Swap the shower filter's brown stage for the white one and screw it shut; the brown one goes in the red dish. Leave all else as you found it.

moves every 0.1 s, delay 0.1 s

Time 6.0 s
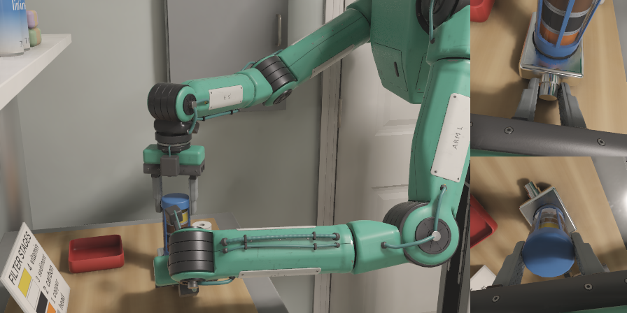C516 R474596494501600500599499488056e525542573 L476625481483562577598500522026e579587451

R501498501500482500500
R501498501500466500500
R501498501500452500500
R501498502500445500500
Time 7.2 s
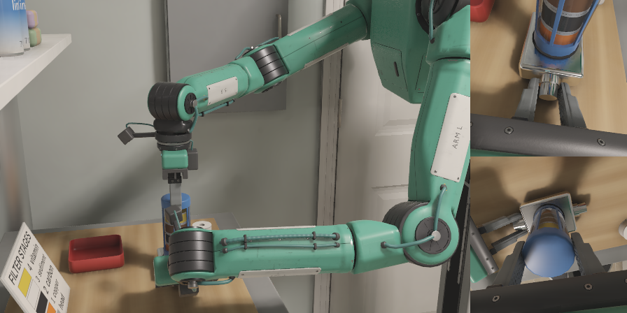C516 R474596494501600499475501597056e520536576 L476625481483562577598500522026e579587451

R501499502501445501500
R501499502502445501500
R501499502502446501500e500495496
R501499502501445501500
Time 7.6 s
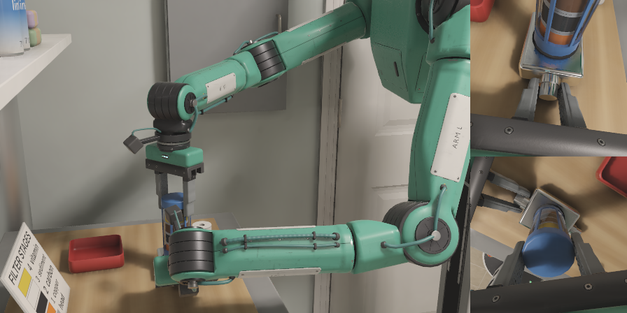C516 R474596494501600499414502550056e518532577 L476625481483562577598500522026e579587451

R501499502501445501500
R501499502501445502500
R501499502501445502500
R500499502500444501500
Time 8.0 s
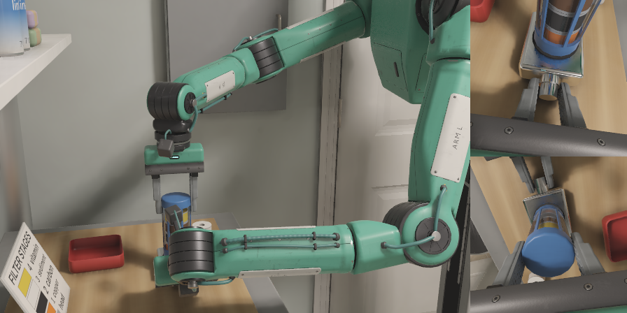C516 R475596494501600500404501473056e517530577 L476625481483562577598500522026e579587451

R500499502500447501500
R501499502500459501500
R500498502500474501513
R500498502500487501500
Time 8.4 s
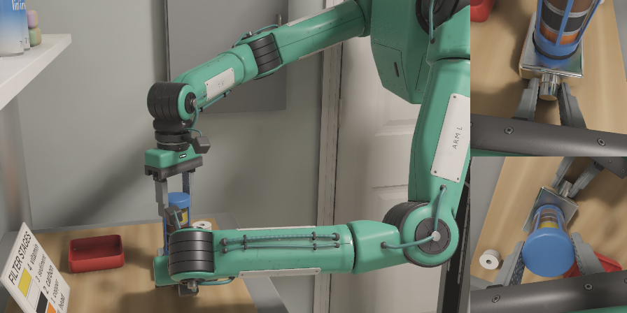C516 R474596494501600500440501420058e517528577 L476625481483562577598500522026e578587451

R501498501
hold
R502499500499504500500
R502499501499523500500e503506497
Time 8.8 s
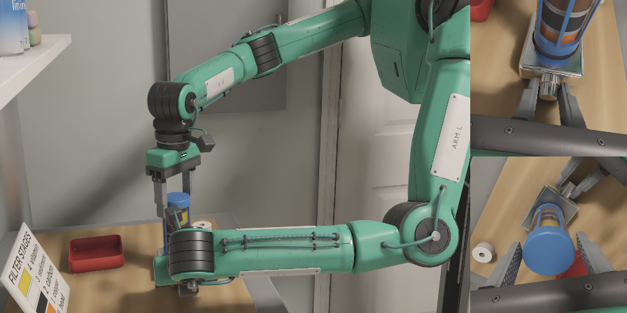C516 R474596494500600500446500416069e516527577 L476625481483562577598500522026e578587450

R501499501500544500500
R501499501500556501500
R502499501500558501500
R502499502499558500500
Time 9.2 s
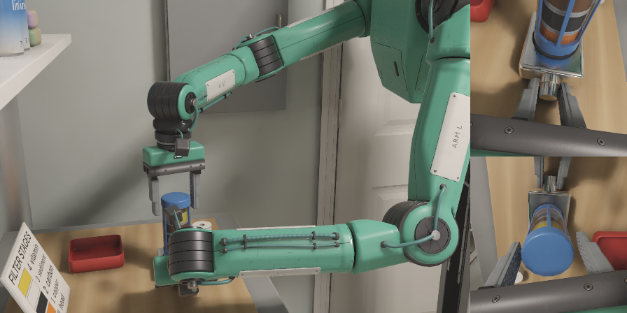C516 R474596494500600500407500464069e517529577 L476625481483562577598500522026e578587451

R501499502499557500500
R501499501499558501500e504508496
R501499500499558501500
R502499501500558500500
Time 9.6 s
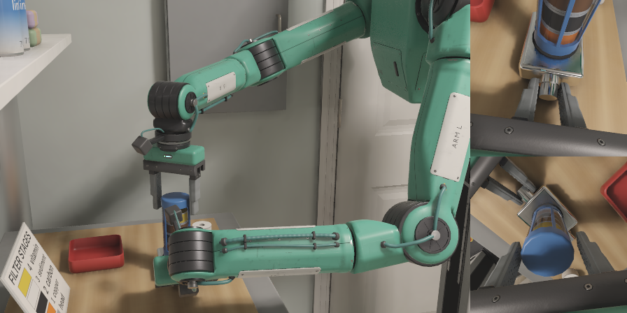C516 R474596494500600500410500544069e518532577 L476625481483562577598500522026e578587451

R501499502500558500500
R502499501499557500500
R502499501499557500500
R501499502500558500500
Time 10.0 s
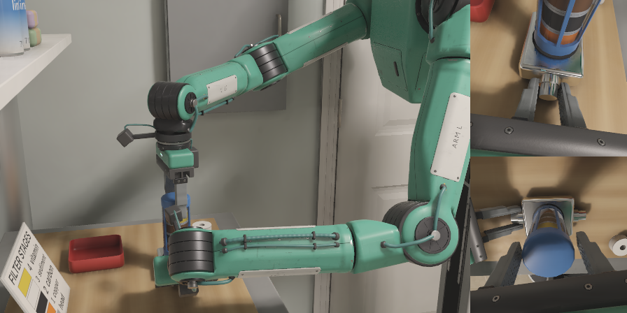C516 R474596494501600500473501596069e519534576 L476625481483562577598500522026e578587451

R501499501500558501500e506508494
R502499501500558501500
R502499501499553500500
R501498502500534500500
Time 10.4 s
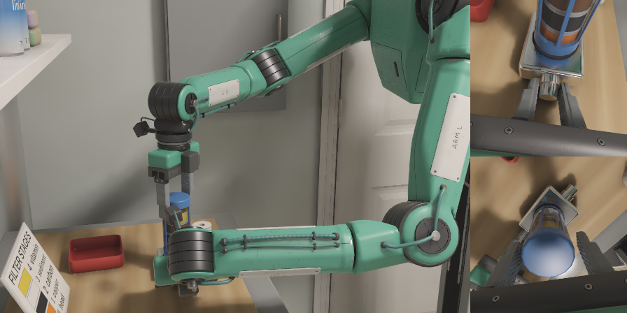C516 R474596494500600500553500585069e521538575 L476625481483562577598500522026e578587451

R501499501500514500500
hold
R501499501500500500460
R501499502500499500460
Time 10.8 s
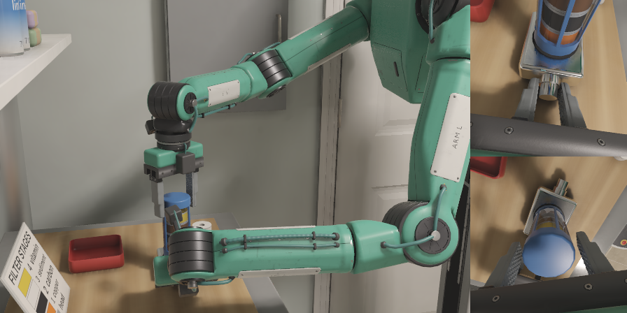C516 R474596494500600500570500571069e522538575 L476625481483562577598500522026e578587451

R501499502500499500460
R501499502500500500490
R501499502500500500490
R501499502500500500490
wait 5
R501498501500492500500
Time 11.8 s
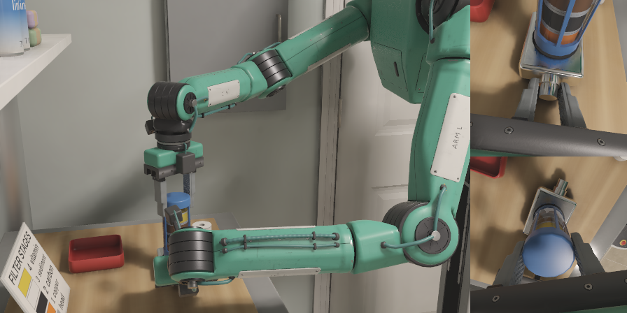C516 R474596494501600500570500572056e522538575 L476625481483562577598500522026e578587451

R501498501500482500500
R501498502500465500500
R501498502500451500500
R501498502500444500500
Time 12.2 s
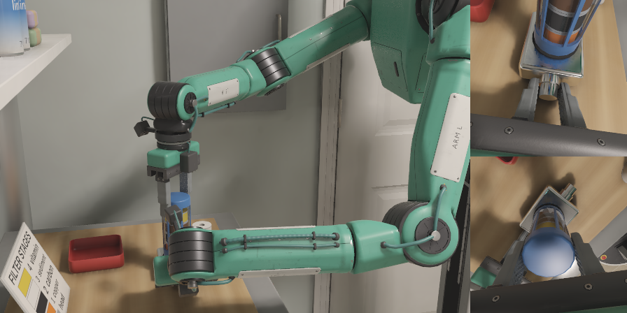C516 R474596494501600500539500592056e521537575 L476625481483562577598500522026e578587451

R501498502501443500500e498493498
R501498502501442500500
R501498502501441500500
R501498502501443501500
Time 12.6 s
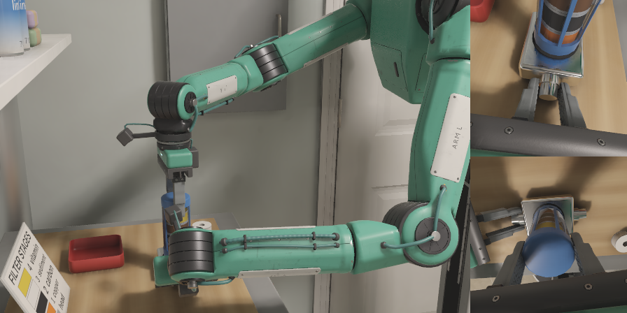C516 R474596494501600500458501591056e519535576 L476625481483562577598500522026e578587451

R501498502501442501500
R501498502501443501500
R501499502501443501500e499495496
R501499502501442501500
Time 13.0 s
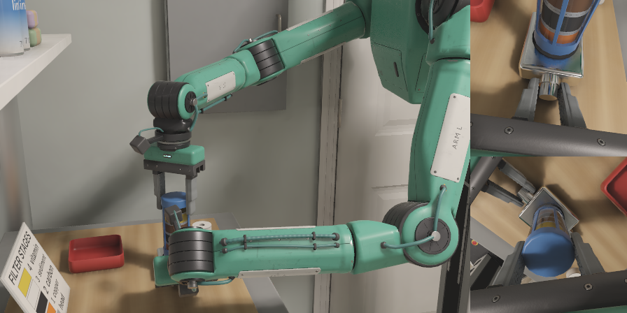C516 R474596494501600499405501531056e518531577 L476625481483562577598500522026e578587451

R501499502501441501500
R501499502501443501500
R501499502501442501500
R501499502501442501500
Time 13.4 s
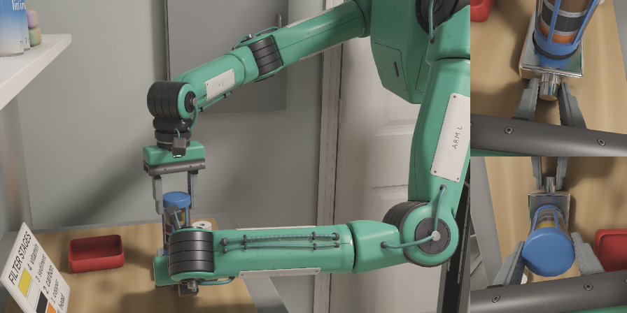C516 R474596494501600500413501450056e517529577 L476625481483562577598500522026e578587451

R501499502501442501500
R501499502500442501500e500499497
R501499501500443501500
R501499501500442500500
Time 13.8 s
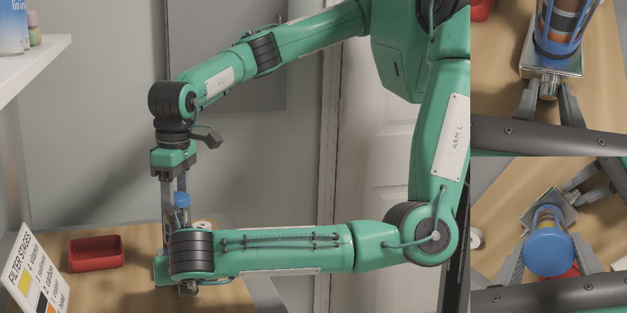C516 R474595494501600500480500402056e516527577 L476625481483562577598500522026e578587451

R501499501500445500500
R501499501500456500500
R501498501500472500513
R501498501500487500500
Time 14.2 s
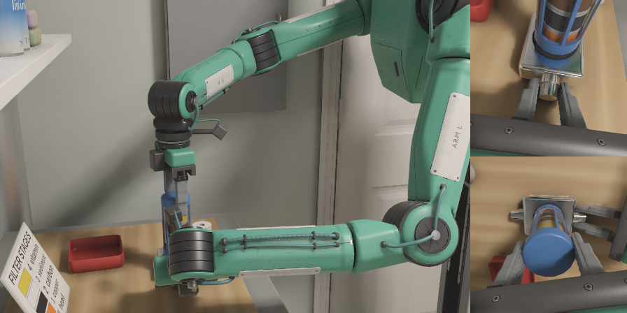C516 R474595494501600500547499412056e516525577 L476625481483562577598500522026e578587451

hold
hold
R501499502500504501500
R501499502500523501500
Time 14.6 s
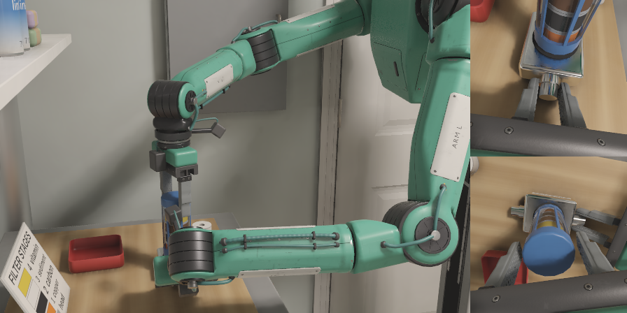C516 R474595494501600500553499415069e516525577 L476625481483562577598500522026e578587451

R501499501500544500500
R502499501499556500500
R502499501499557500500e503508498
R501499502499558500500
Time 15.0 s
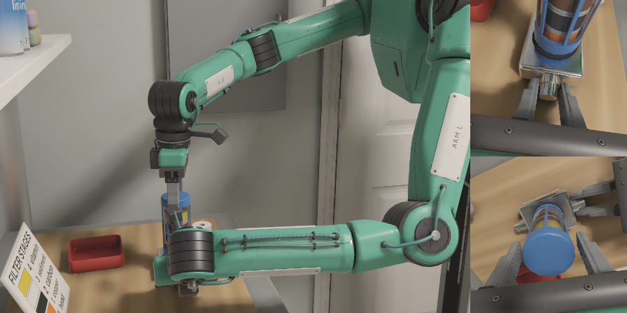C516 R474595494500600500493500400069e516526577 L476625481483562577598500522026e578587451

R501499501500558500500
R501498501500558500500
R502499501499557500500
R502499502499558501500
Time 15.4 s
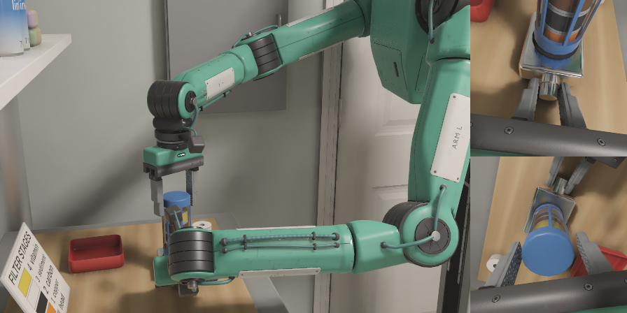C516 R474595494501600500421501438069e517528577 L476625481483562577598500522026e578587451

R501499502500558501500
R501499501500558500500e505507495
R502499500499558500500
R502499501499558500500
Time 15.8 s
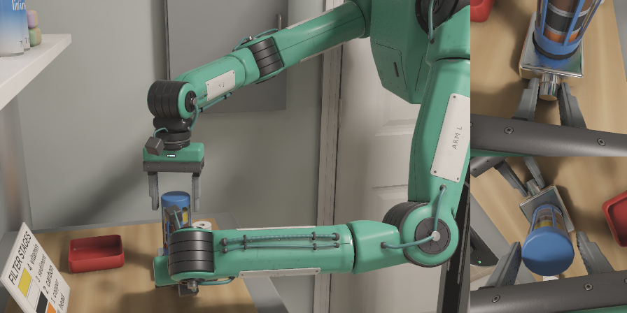C516 R474595494501600500401500517069e517530577 L476625481483562577598500522026e578587450

R501499502499558501500
R501499502500557500500
R501499501500558500500
R502499500499558500500e506508494
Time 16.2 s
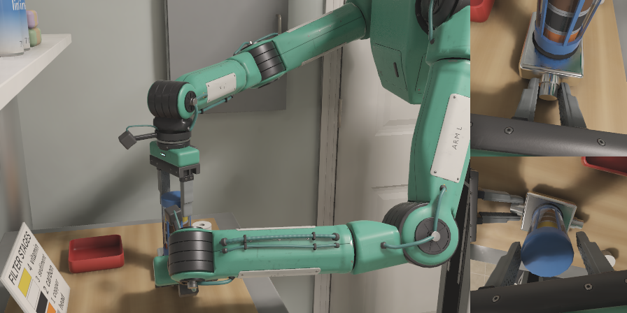C516 R474595494501600500446500584069e518533577 L476625481483562577598500522026e578587450

R502499501499558501500
R502499502500558501500
R501499501500558500500
R501499501499558500500
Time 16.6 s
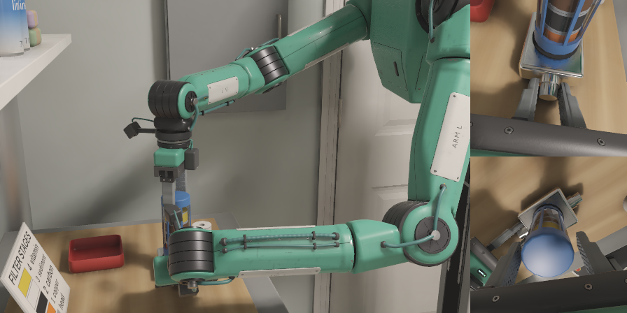C516 R474595494500600500527500596069e520536576 L476625481483562577598500522026e578587451

R501499501499558500500
R501499502500558500500
R502499501500554500500e507507492
R502499501500534500500
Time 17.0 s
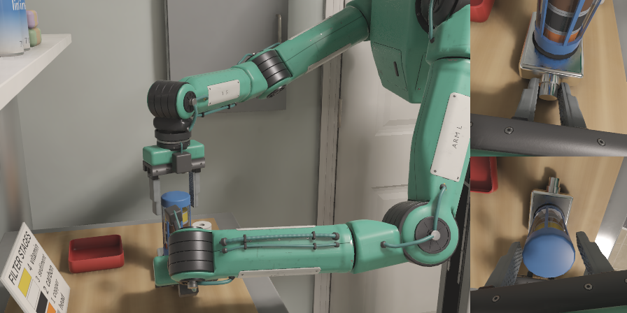C516 R474595494500600500590500544069e522539575 L476625481483562577598500522026e578587451

R502499501500513500500
hold
R501499501500500500460
R501499501500500500460
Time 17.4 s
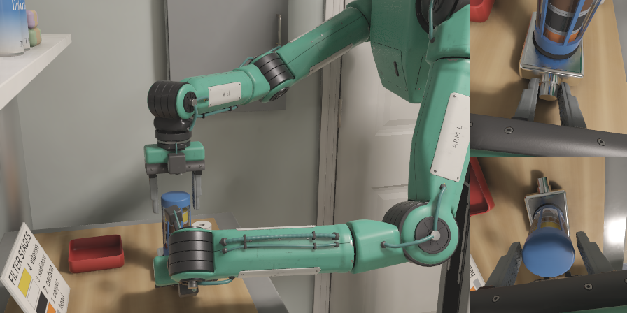C516 R474595494501600500597499525068e523540574 L476625481483562577598500522026e578587451

R501498501500500501460
R501498501500499501490
R501498501500499500490
R501498501500500500490
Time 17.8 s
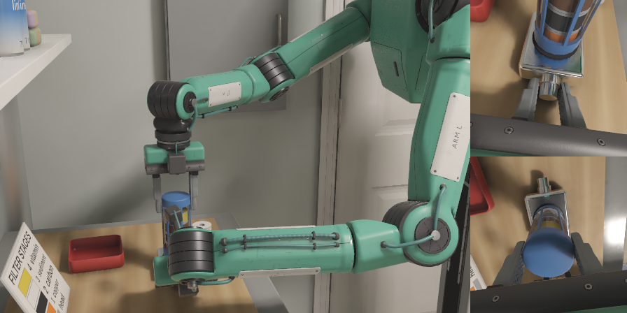C516 R474595494501600500597499525056e523540574 L476625481483562577598500522026e578587451

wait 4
R501498501500492501500
R501498501500481500500
R501498501500465500500
R501498501500451500500
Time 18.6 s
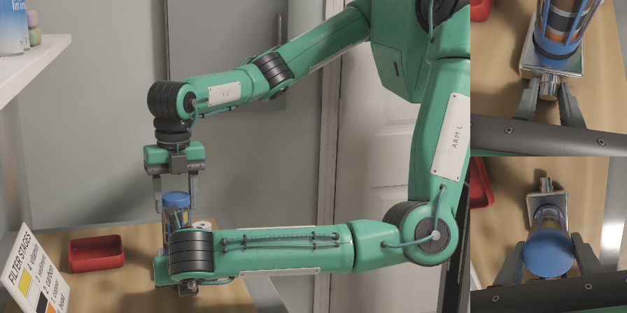C516 R474595494501600500593499537056e523540574 L476625481483562577598500522026e578587451

R501498502500444500500
R501498502500443500500
R501498502501442500500
R501498502501443500500
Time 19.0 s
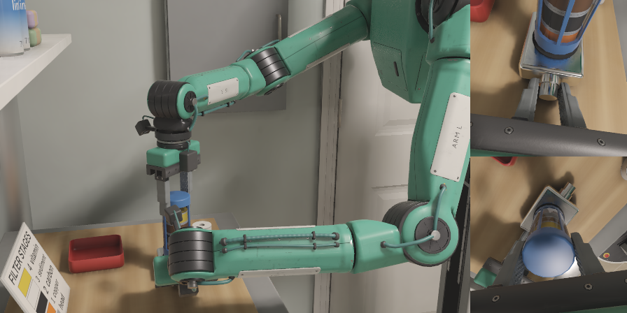C516 R474595494501600500542500591056e521536576 L476625481483562577598500522026e578587451

R501498502501442500500e498494498
R501498502501443501500
R501498502501442501500
R501498502501443501500
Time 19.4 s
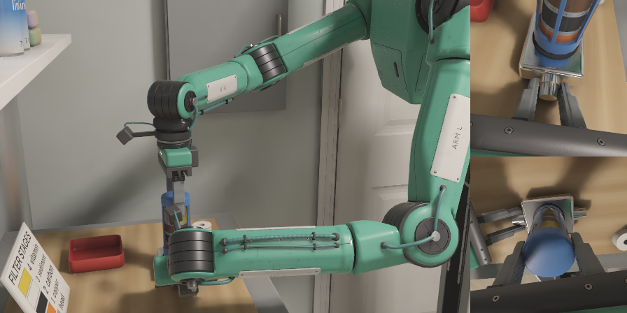C516 R474595494501600499461501592056e519534577 L476625481483562577598500522026e578587450

R501498502501443501500
R501498502501441501500
R501498502501442501500
R501498502501442501500e500496496
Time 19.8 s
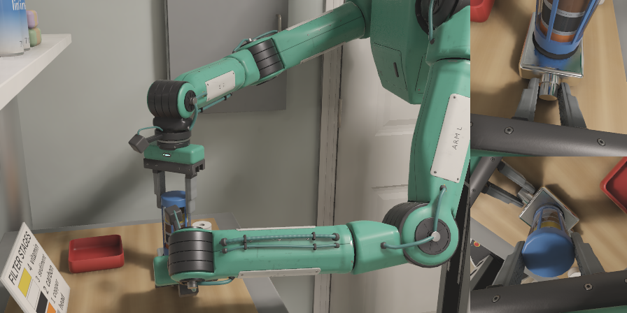C516 R474595494501600499405501532056e517531577 L476625481483562577598500522026e578587450

R501498502501442501500
R501499502501443501500
R501499502501443501500
R501499502500442501500
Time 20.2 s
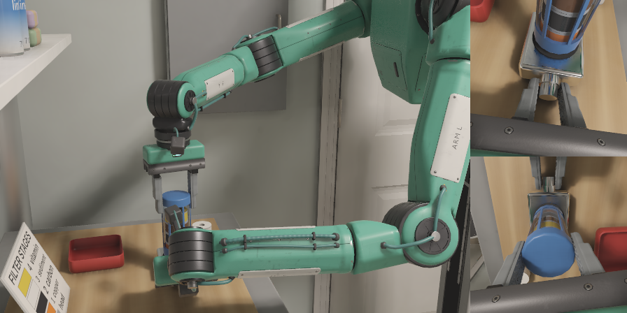C516 R474595494501600500412501452056e517529577 L476625481483562577598500522026e578587450

R501499502500442501500
R500499502500445501500
R501498501500458501500
R501498501500472500500
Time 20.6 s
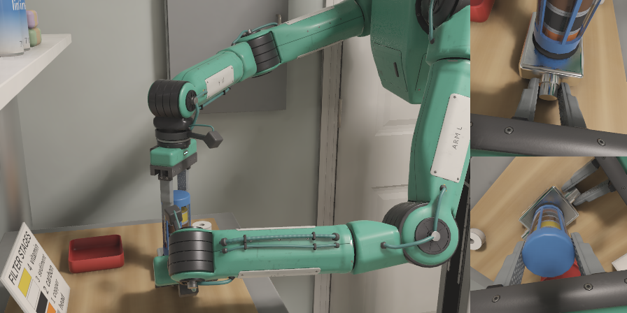C516 R474595494500600500476500403056e516526578 L476625481483562577598500522026e578587451

R501498501500487500500
R501498501500495500500
hold
hold
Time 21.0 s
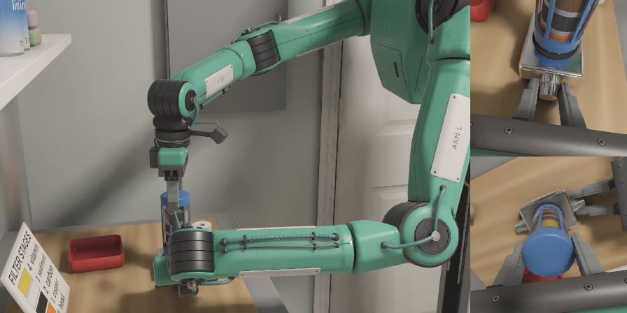C516 R474595494501600500502500400056e516525578 L476625481483562577598500522026e578587450

R501490501
R501480501
R501471501e497490501
R502465501
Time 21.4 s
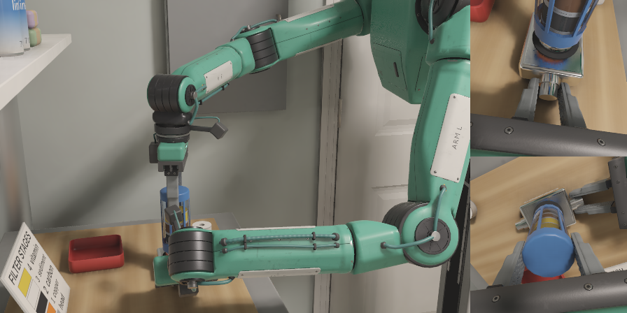C516 R474591494500600500502500400056e515523578 L476625481483562577598500522026e578587451

R502458501
R502454501
R502452501
R501453501500501500500 L501498501500500500519
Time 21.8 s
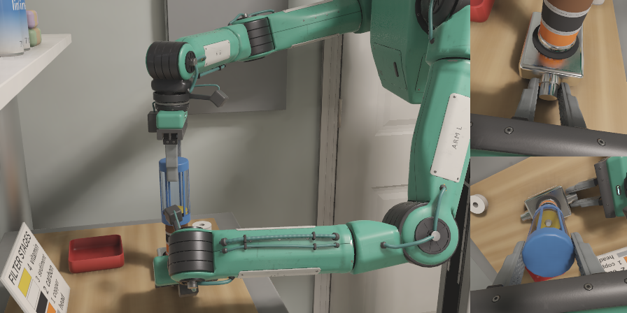C516 R474575494500600500502500400056e512516580 L476625481483562577598500522026e578587450

R500460498497505502500
R498465496493509504500 L501497500
R497471495490512506500 L502490496
R497473494489514506500 L503481493499500500523
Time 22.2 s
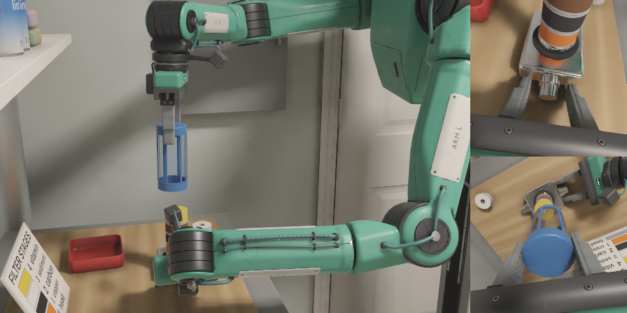C516 R474558493497600495495495400056e510508583 L476625481483562577598500522045e578587450

R497473493488514507500e497499513 L503472496499495500500
R497473493488514507500 L503468502499490500500
R497473493488515507500 L503466508499485499500
R497472494488515507500 L503466514498483499500
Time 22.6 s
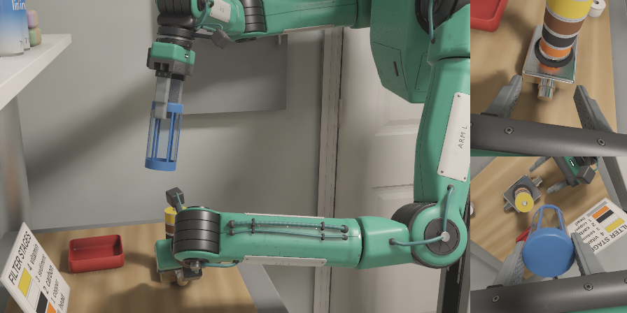C516 R472547490485597481476478405056e508506589 L477615479478563575596500529068e582587449

R496472494488514507500 L502466516498482499500
R495473494489514507500 L502466515498482499500
R495473494489514507500 L502466515498482499500
R496472494488514507500 L502467514498482500500
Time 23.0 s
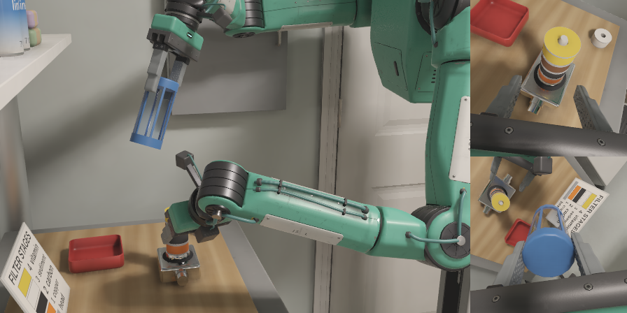C516 R469536487471591470460460417056e507503592 L477601485461565565585499552068e589590452

R496471494488515507500 L502471512498485500500
R496472495488515507500 L502478510499488500500
R496472494488514507500 L501487506
R496472495488514507500 L501495503500498500500
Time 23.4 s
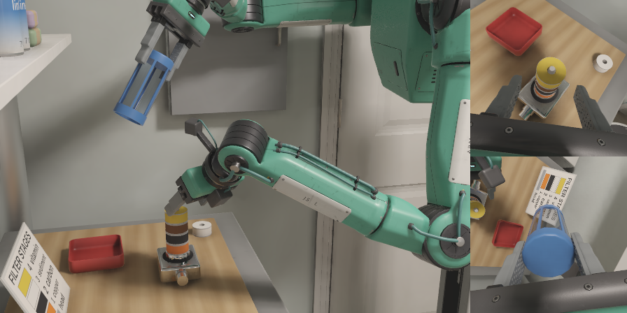C516 R467525484455581464449443436056e507500594 L478589490448567553572501570068e591592458

R496471495488515507500
R497472495489514506500e502498493
R498474496490512506500e501498492
R498479498492510505500
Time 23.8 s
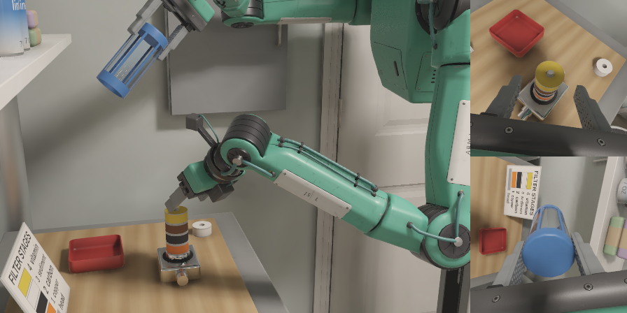C516 R465514481440570462444429458056e507498592 L478588490447567552570500571068e591593459

R499487500495506503500
hold
hold
hold
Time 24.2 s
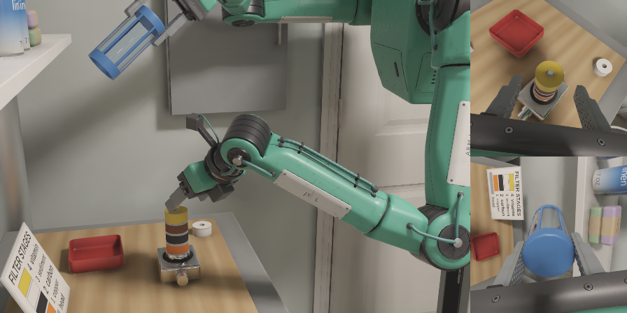C516 R464508480433565463443424469056e508497591 L478588490447567552570500571068e591593459

hold
L496506507
L491512513500500499500
L489515515
L489514514
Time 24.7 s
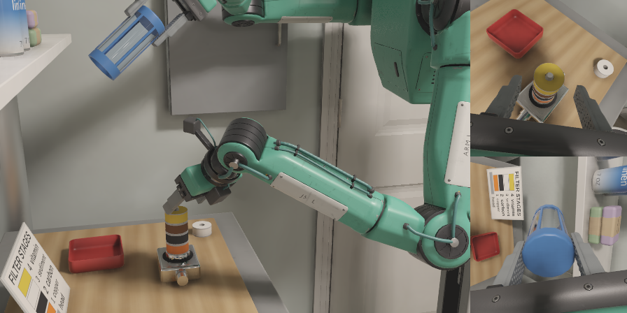C516 R464508480433565463443424469056e508497591 L476591492447567552571500571068e589593461

L491512512
R502499501500500501500 L493509509
L497504505
hold
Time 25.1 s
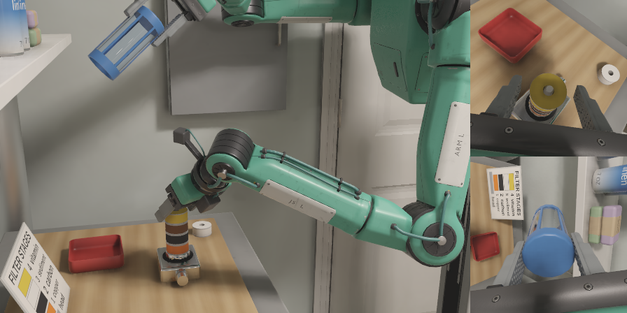C516 R464508480433564463443424469056e508497591 L471596497448567552570500571068e587594464

L501499501
L501499501500500500472
hold
hold
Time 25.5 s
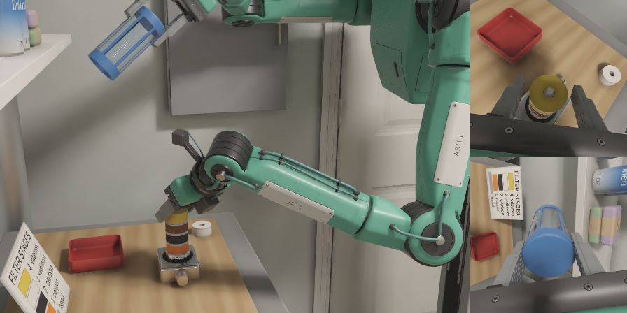C516 R464508480433564463444423469056e508497591 L471597497448567552570500571049e587594465

hold
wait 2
L501490501
L501480501
L501471501
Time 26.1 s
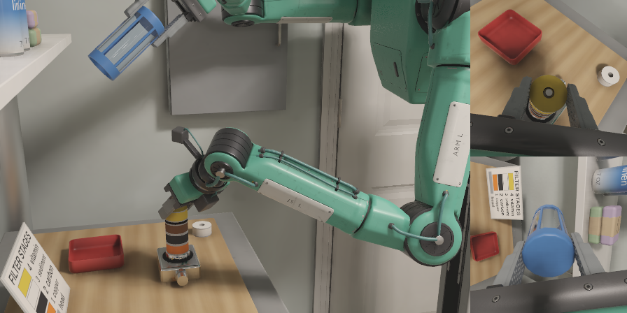C516 R464509480433564463444423469056e508497591 L471594497448567552570500571044e586594464

L502470500
L510484494500499500500
L519504487500497500500e521502491
L526523481500496501500
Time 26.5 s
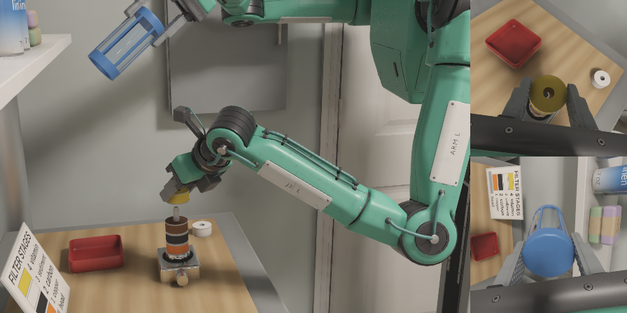C516 R463509480433564463444423469056e508497591 L473586496447567552570499572044e584593463

L528532479500496501500
L529537479500496500500
L528538479500496500500
L526539481500496500500
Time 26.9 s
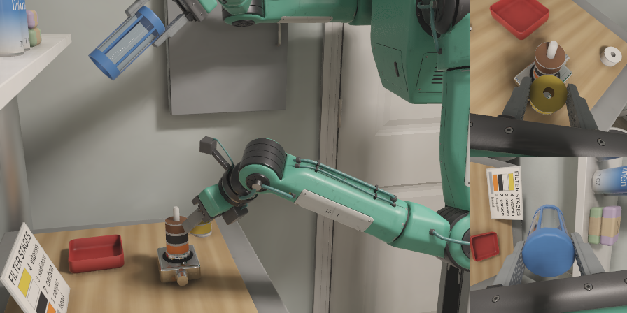C516 R464508480433564463444423469056e508497591 L485600487444567549565500576044e601594461

L524537483499496500500
L516531489
L508522495
L502511499
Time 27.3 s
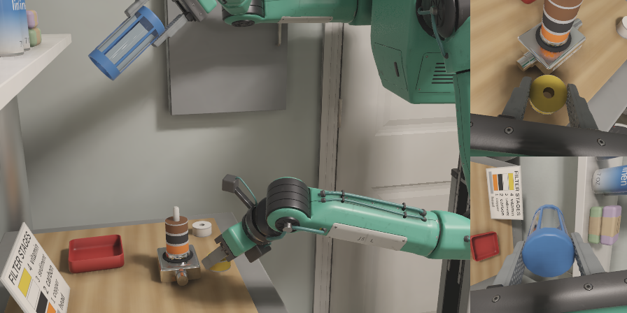C516 R464508480433564463444423469056e508497591 L492614480442567546562500579044e616594462

hold
hold
hold
L502505501
R502498501 L502511502
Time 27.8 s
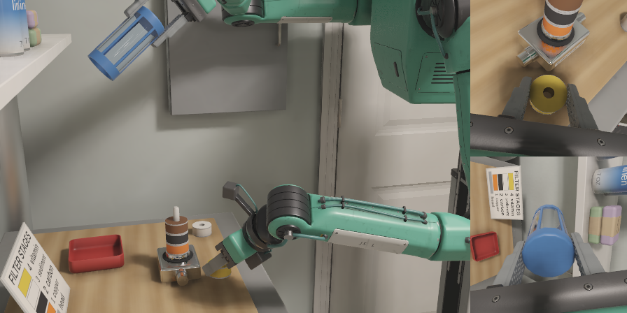C516 R464509480433564463444423469056e508497591 L492617480442567546562500579044e617594462

L502513502
L501511501
L501510501
L501508501500500500520
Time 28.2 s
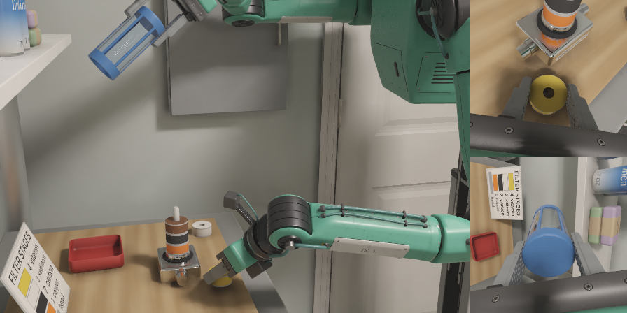C516 R464508480433564463444423469056e508497591 L492622480442567546562500579044e617594463

L502504501
L501501501
hold
L501499501
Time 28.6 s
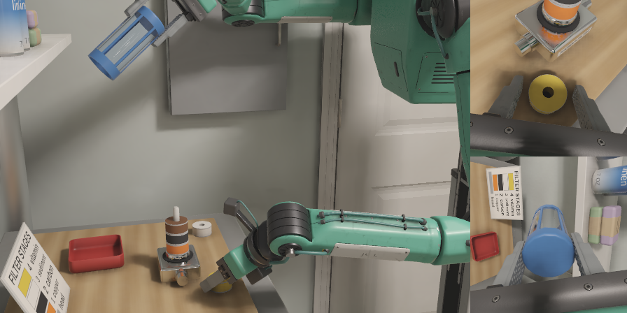C516 R464508480433564463444423469056e508497591 L493624480442567546562500579064e618594464

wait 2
L504491498
L506481496500500500504
L502468500500501500500
L493459506500503500500e483499488
